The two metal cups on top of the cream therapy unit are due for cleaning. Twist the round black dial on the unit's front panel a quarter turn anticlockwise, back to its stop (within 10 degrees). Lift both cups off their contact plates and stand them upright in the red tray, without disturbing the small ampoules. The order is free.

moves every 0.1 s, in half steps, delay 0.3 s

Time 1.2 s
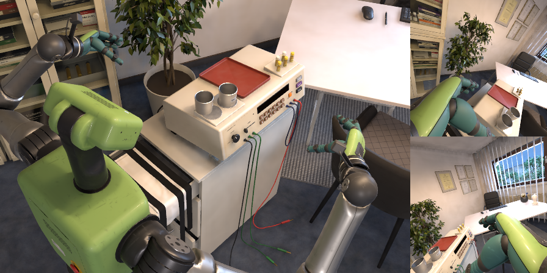C548 R581712447455552573572472564096t515488623i521606624m504606625r487607622l472604602e558765357 L438711531583556509515493401096t515512623i521394624m504394625r487393622l472396602e344746500

hold
Le506506504
Le518516509
Le526522512
Le528524513
Le534526515
R499504503t500502501i500498501m500497500r500497500l500498501 L503502501t500498501i500502501m500503500r500503500l500502501e532522516
R493518514497502508500t500508501i500492501m500492500r500492500l500494503 L518510505500500504500t500496501i500505501m500505500r500505500l500503502e514500511
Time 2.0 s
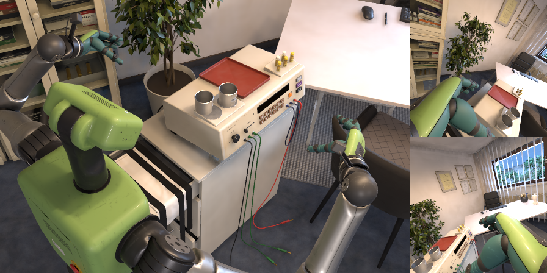C548 R581712447455552573572472564096t515488623i521606624m504606625r487607622l472604602e558765357 L438711531583556509515493401096t515512623i521394624m504394625r487393622l472396602e349750502

R486538527492504515500t500511501i500489501m500488500r500488500l500492504 L535518508501498506500t500496501m500505500r500505500
R480560543489506523500t500512500i500487500m500488500r500488500 L555526513501498511500t500496501i500502501m500501500r500504500l500503501
R478572551487506528500t500512500i500489500m500488500r500488500l501495502 L568532516502498514500t500492502i500503501m500501500r500502500e478412515
R478568546488506526500i500494500m500493500r500494500l501494503 L561534517502496513500t500499500i500501500m500502500l500501500e494422520
R481556540490506520500t500512500i500494500m500496500r500493500l500491503 L551530513501496511500t500497500i500502500m500502500e521458525
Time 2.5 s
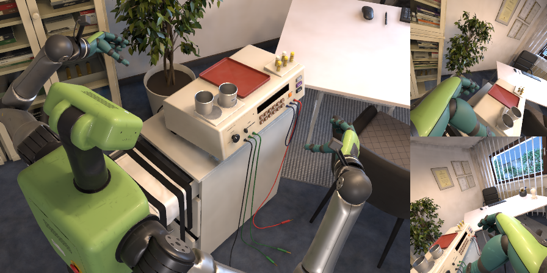C548 R579718451453551572575480563084t515497624i521596626m504596625r488597622l472598606e557767358 L444714532580559510516494402094t515508624i521399625m504399625r488398622l472398604e352750505

R483550535489504519500t500503500i500499500m500498500r500498500l500492502 L546526513500498509500t500494501i500503500m500502500e549500532
R482558542489504523500t500504500i500498500r500496500 L556530515501498511500t500502500i500499500m500501500l501502501
R476574551487508528500t501518498i500490499m500493499 L573538518502496514500m500499500
R471586560484508532500t500499500i500498500m500498500 L585542519501496517500m500499500
R471590560482508533500t500496500m500498500 L587544520501496517500
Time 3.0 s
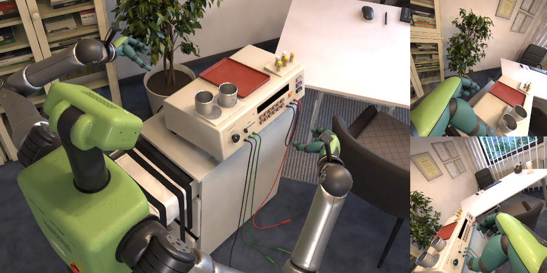C548 R573734463445548569580504560060t515511624i521586625m504587625r488586622l472586609e552773362 L458723537573567512520497402085t515501625i521403626m504401625r488400622l472400604e355736511

R471588560483508535500 L586546521501496517500
R471588560483510535500i500501500 L586546521501496517500
R469588561482510533500 L586546521501496517500
R470590563482508533500 L586546521503496516500
R470590563483508535500 L586548523504496518500
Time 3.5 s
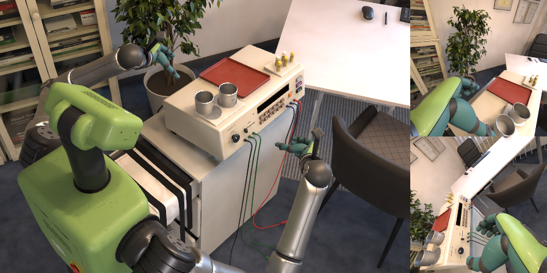C548 R565757478437539567578537551057t515511624i521583625m504583625r488584622l473586609e546780371 L480735542561578515523501403091t515506625i521400626m504400625r488400622l473402605e384746521

R468586562483508535500 L586546523501496517500e585496497
R463582562484508532500 L583544520501496517500
R461578563483510530500 L578542520503496516500
R460570559485508529500e485496538 L571540519502496514500
R460558555486506527500e504484527 L563536516501496511500
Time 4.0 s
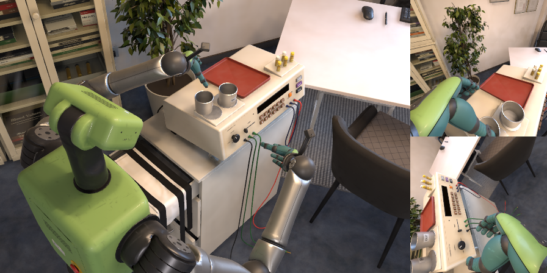C548 R556780495431529566564567537057t515511624i521583625m504583625r488584622l473586609e538785383 L503748549546587518525507404092t515506625i521400626m504400625r488400622l473402605e409748522

R465544543490506520500e511482519 L553530513500498509500
R470530534494504512500e511486513 L541522511502498508500
R480518523497502504500e508490507 L528514509
R492508511 L512508503501500502500
hold
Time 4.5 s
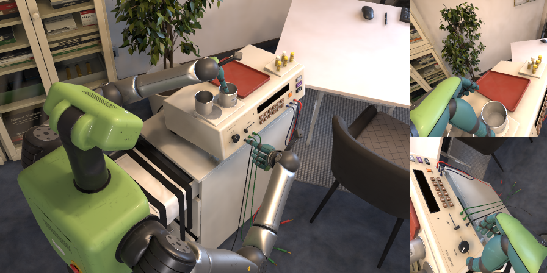C548 R546796509429520568548584525057t515511624i521583625m504583625r488584622l473586609e535783393 L520758553534592521527512404092t515506625i521400626m504400625r488400622l473402605e428746518

hold
hold
R485506516t500505500i500495500m500495500r500495500l500495500
R472512534
R465514539t500505500i500495500m500495500r500495500l500496500
R469510533500502500500t500504500i500495500m500495500r500495500l500496500
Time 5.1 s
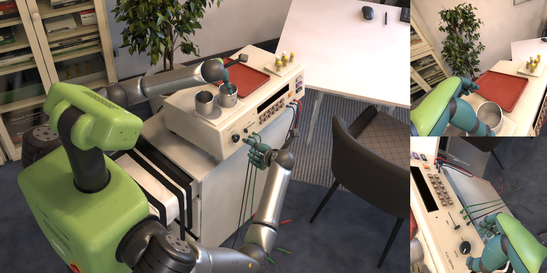C548 R544798512430520568547585524057t515511624i521583625m504583625r488584622l473586609e536782394 L522759554533592521527513405092t515506625i521400626m504400625r488400622l473402605e432746517

R473506526t500504500i500495500m500495500r500495500l500495500
R480502518t500504500i500495500m500495500r500495500
R487502511t500504500i500495500m500495500r500495500l500496500
Rt500504500i500495500m500495500r500495500l500495500
R500500500t500504500i500495500m500495500r500495500
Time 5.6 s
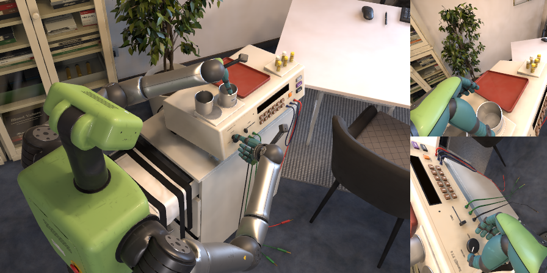C548 R535801521430520568548585524041t515518624i521575625m504575625r488575622l473577609e531782401 L522759554533592521527513405092t515506625i521400626m504400625r488400622l473402605e432746517

Rt500504500i500495500m500495500r500495500l500495500
Rt500504500i500495500m500495500r500495500l500495500
Rt499504500i500494500m500495500r500495500l500495500
Rt500501500i500498500m500499500r500494500l500494500
Rt500507499i500496499m500499499l500495500
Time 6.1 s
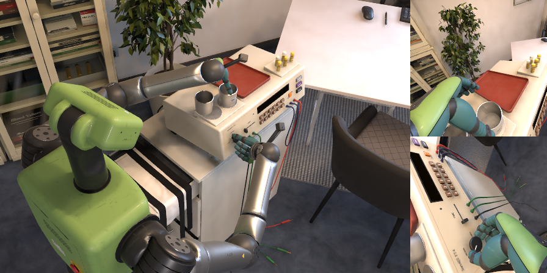C548 R534801521430520569548585524030t516523624i521568626m504568625r488568622l472571609e530782401 L522759554533592521527513405092t515506625i521400626m504400625r488400622l473402605e432746517

Rt501513497i500494498m500498499
Rt501516496i500492497m500496498
hold
Rt501516496i499490497m500494498r500498500l500498500
R501500502502500499500t501515496
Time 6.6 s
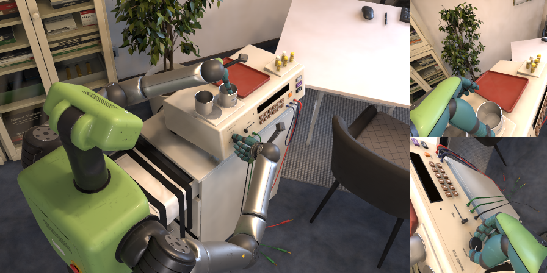C548 R534801521430520569548585524025t515526624i521566626m504566625r488561622l472563609e530782401 L522759554533592521527513405092t515506625i521400626m504400625r488400622l473402605e432746517

R501500502512496488500
R500500500524492475500
R500500500541488460500
R500500500553486448500
R500500500557484444500e490526460
R498500501559484443500e510510464
R500502500552486451500e521498474
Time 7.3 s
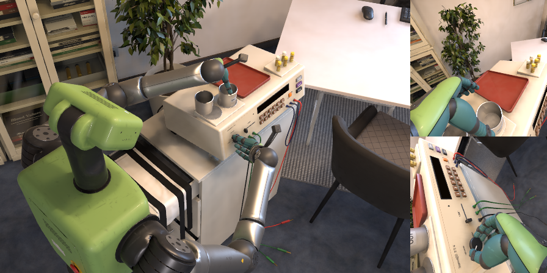C548 R534800521430520568562564545024t515526624i521564625m504565625r488559622l472561609e528787395 L522759554533592521527513405092t515506625i521400626m504400625r488400622l473402605e432746517

R503502501539490461500e505502491
R503502501535492466500
R501502502535492466500
R501504502536490463500
R501504502537488462500
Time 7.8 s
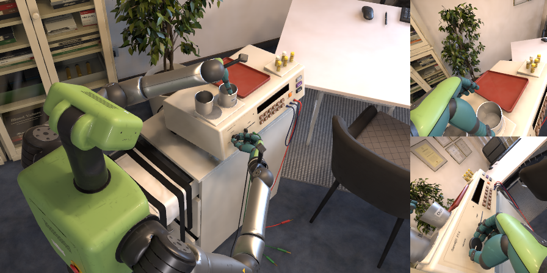C548 R534800521430520568570506571024t516525624i521564625m504564625r488559622l472561609e528789390 L522759554533592521527513405092t515506625i521400626m504400625r488400622l473402605e432746517

R500504500540490463500
R500504500538490464500t498517495i500492498m501498499e479488543
R499502503530492470500e503480534
R501502502523494478500e514480524
R501502502514496487500t497516496m500497500e511486515
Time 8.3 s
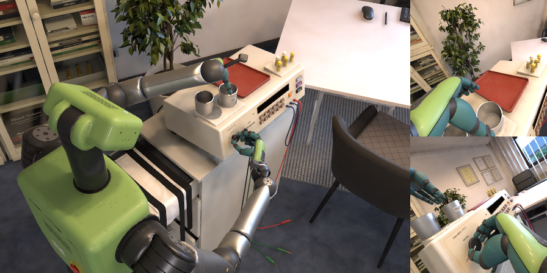C548 R534800521430520568557458571023t518525624i521564625m504563624r488559622l472561609e516791400 L522759554533592521527513405092t515506625i521400626m504400625r488400622l473402605e432746517

hold
hold
hold
Rt497510498i499495499m500498500 L512522503t500497500i500503500m500505500r500505500l500509504
R503500501t499502500i500499500m500499500 L520546506t500492500i500509500m500510500r500510500
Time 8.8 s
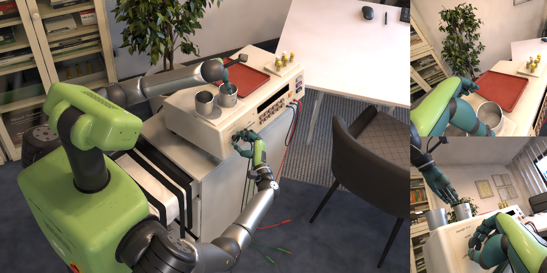C548 R534800521430520569547441565023t518526624i522564625m504564625r488559622l472561609e518788403 L522759554533592522527513405092t515506625i521400626m504400625r488400622l473402605e432746517

Rt500499500i500501500m500501500r500501500l500501500 L520558504t500490499i500510499m500512500r500512500
R504500498t500499500i500502500m500502500r500502500l500502500 L511556504t500491499i500509499m500505500r500505500
R514496487t499499500i500502500m500503500r500503500l500503500 L505546502t500498500i500503500m500505500r500504500
R526490472t499498500i500503500m500503500r500503500l500503500 L502536499t500499500i500501500m500501500e495510498
R537484451t499494500i500508500m500509500r500510500l500510500 L499518498t500494500i500504500m500503500
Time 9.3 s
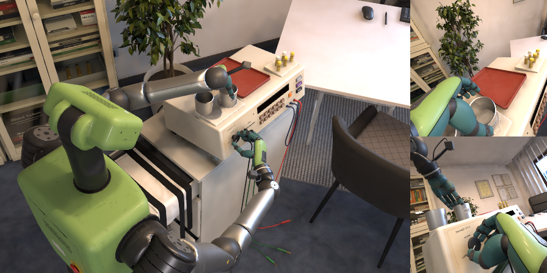C548 R535800521430520569547441566026t519524625i522566626m504564625r488559622l472561609e518788403 L525768554533592521527513405072t515497625i521410625m504410625r488410622l473411609e433749515

R540478436t498489500i500513500m500514500r500513500l499517500 Lt500488500i500507500m500503500
R536476432t498485500i500516500m500517500r500518500l500521500 L500500500t500499500i500501500m500501500
R528474433t498485500i499515500m500516500r500521500l500517500
R519476442t499491500r500514500l502509499 Li500498500
R513482454r500509500e512508452 Li500499500
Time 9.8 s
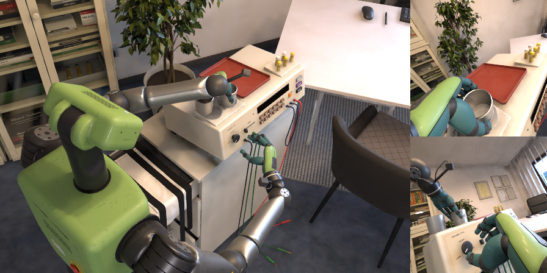C548 R543796510430521569547441566045t517516625i522577626m504576626r488572622l472576610e522791394 L526774554533592522527513405061t515490625i521415625m504414625r488413622l473411609e433752514

R505490473l501502499
Rt499500500l499503499
hold
hold
Lt500498500i500503500m500503500r500503500l500502500
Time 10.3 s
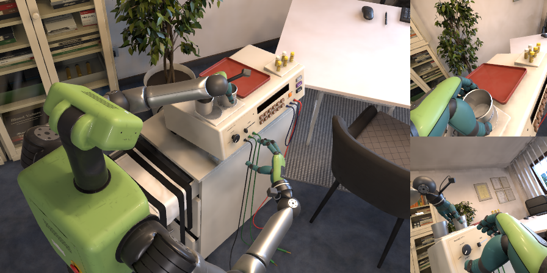C548 R547792498430520569547441566070t516504625i521589626m504589625r488590622l473590609e525794380 L526774554533592521527513405065t515493624i521414625m504414625r488413622l473411609e433752514

Lt500492500i500509500m500508500r500508500l500508500
Lt500488500i500512500m500512500r500512500l500511500
Lt500498500i500501500m500499500r500505500l499504500
Lt500491500i500501500m500498500
Lt500485499i500503500m500500499
L500498500t500485499i500506500m500503499
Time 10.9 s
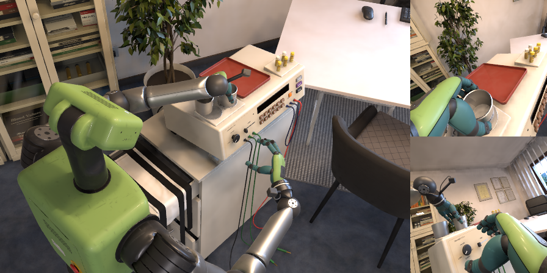C548 R547792498430520568547441566070t515504625i521589626m504589625r488590622l472592608e525794381 L526774555533592522527513405059t515492625i521418625m504418626r488420622l473419609e433752514

L500480500t501485498i500509499m500506499r500501500l500501500
L500458500i499510499r500502500l500502500
L500446500
L500446500i499508500
L500466500
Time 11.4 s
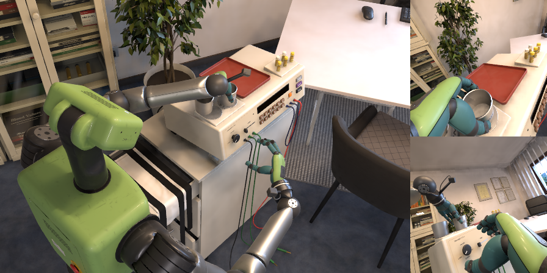C548 R547792498430520568547441566070t515504625i521589626m504589625r488590622l472592608e525794381 L526773555533592521527513405058t515489625i521417625m504416625r488421622l472419610e433751514

hold
hold
hold
L507504519497504499500
L515508541496510495500
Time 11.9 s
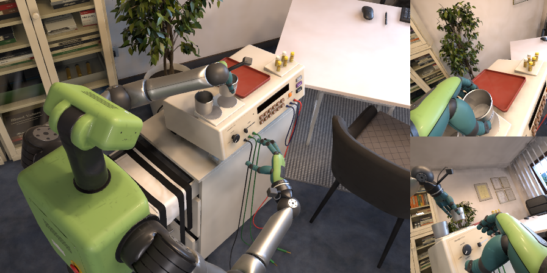C548 R547792498430520568547441566070t515504625i521589626m504589625r488590622l472592608e525794381 L526763555533592521527513405058t515490624i521417625m504417625r488423622l472421610e435747515

L524512564495514494500
L530514577494518492500e506484504
L533518582493520490500e513480500
L531520583493520490500e522480496
L528530568493518490500
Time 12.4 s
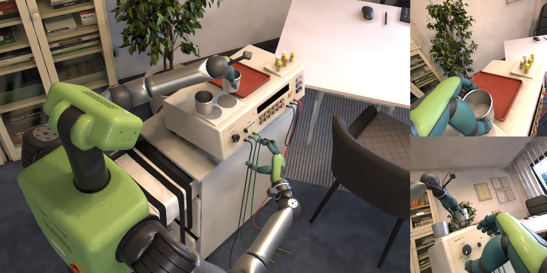C548 R547792498430520568547441566070t515504625i521589626m504589625r488590622l472592608e525794381 L530765565537592515519508402058t515490624i521417625m504417625r488423622l472421610e435746515

L524536551496514491500
L516542530497510495500
L510540511498506496500
L504532500
L504520498
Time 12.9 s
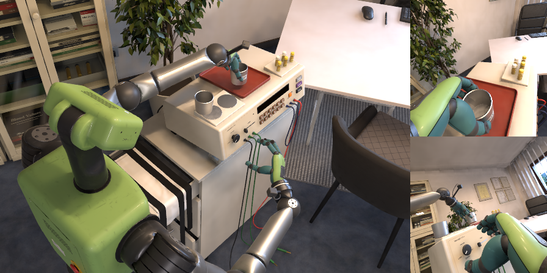C548 R547792498430520568547441566070t515504625i521589626m504589625r488590622l472592608e525794381 L538774582546589502503500400058t515490624i521417625m504417625r488423622l472421610e443742513

L502510499
hold
hold
Lt500489500i500506500m500504500
L500502500t500496500i500502500m500501500
L500500500t500501500i500499500m500499500r500499500l500499500
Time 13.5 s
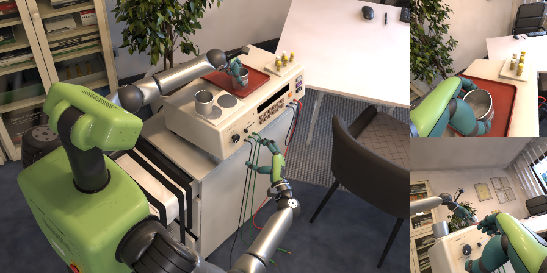C548 R547792498430520568547441566070t515504625i521589626m504589625r488590622l472592608e525794381 L539779582547588501502500400058t515490624i521417625m504417625r488423622l472421610e443744512

L498496501t500501500i500499500m500499500r500498500l500498500
L497480504t500502500i500498500m500498500r500497500l500497500
L495458504t500502500i500498500m500497500r500497500l500497500
L489432501501498502500t500506500i500494500m500494500r500493500l500493500
L482418495501496502500t500510500i500490500m500489500r500485500l500486497
L465424468504490503500t500513500i500487500m500487500r500482500l500485495e457490525
L446446439504486505500m500491500e436510528
L439470418505482506500l500495498e434524520
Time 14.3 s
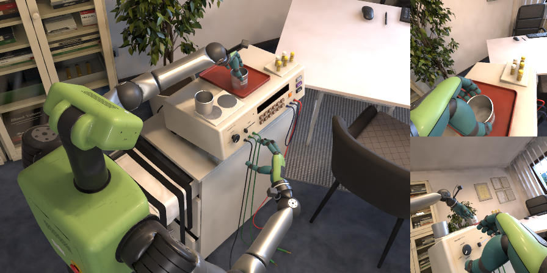C548 R547792498430520568547441566070t515504625i521589626m504589625r488590622l472592608e525794381 L537768583546589502503501400069t515495624i521412626m504411625r487416622l472413610e441739514

L439490409505482506500e444528513
L438500408505482506500r500499500
L438502412503482507500t500499500
R500500500 L443506419503484507500
L448510429503486505500
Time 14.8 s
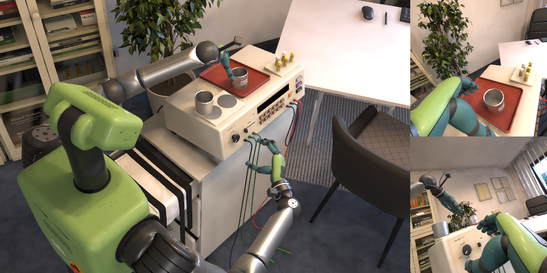C548 R547792498430520568547441566070t515504625i521589626m504589625r488590622l472592608e525794381 L522757564542590513518507402092t515507624i521400625m504400626r487400622l472400605e425745519

L456510446503488505500e480510501
L468510460500492504500
L482508477499496503500
hold
hold
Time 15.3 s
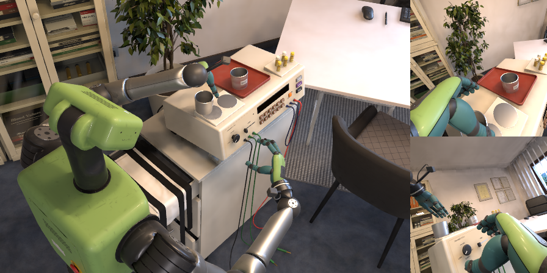C548 R547792498430520568547441566070t515504625i521589626m504589625r488590622l472592608e525794381 L508759546535591522530512405091t515506624i521400625m504400626r487400622l472400605e419749519

hold
L493522499t500497500i500502500m500502500r500502500l501502501
L484544499t500491500i500508500m500508500r500508500l501507503
L485556501t500488500i500512500m500511500r500512500l501510504
L493554499i500510500m500511500r500511500l500508503
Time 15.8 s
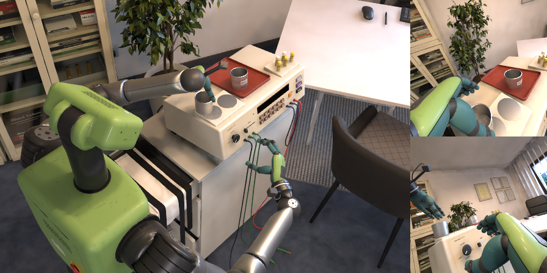C548 R547792498430520568547441566070t515504625i521589626m504589625r488590622l472592608e525794381 L507759544534591522531511406091t515506624i521400625m504400626r487400622l472400605e419750519

L497546499i500501500m500501500r500505500l500504501
L500534500t500490500i500504500m500502500r500502500e494508496
L501518502t500485499i500507500m500504499
Lt499500500i500499500m500501500r500502500l500501500
Lt500505500i500499500m500501500r500501500l500500501
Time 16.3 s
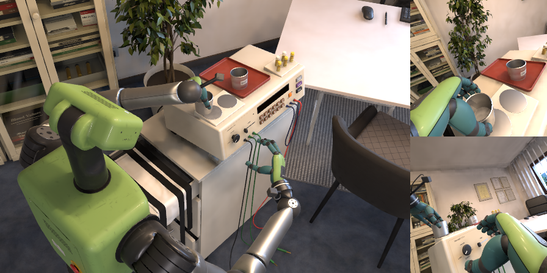C548 R547792498430520568547441566070t515504625i521589626m504589625r488590622l472592608e525794381 L504772544534591522531511406067t515494624i521412626m504412626r487412622l473411609e414756518

Lt499506500
Lt500498500i500502500m500503500r500503500l500504500
Lt500490500i500507500m500508500r500508500l500510500
Lt500489500i500511500m500512500r500511500l500511500
Lt500501500i500507500m501500500r500505500l500504500
